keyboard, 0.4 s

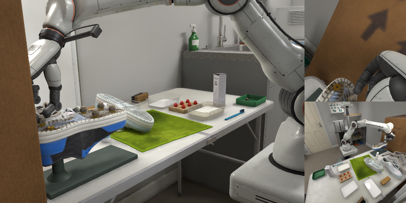R -274 210 679, 0 100 -3, -50 -2 -86, 6, tips 24 46 155, 25 84 157, 9 63 95, -14 59 84, -31 57 75. Base. Camera 1072, -1 24 97, 100 3 0

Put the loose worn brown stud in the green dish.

> d1 r1 w2 e28 z3 index 0 4 0 middle -1 -1 9 ring 0 -1 6 little 0 -2 8
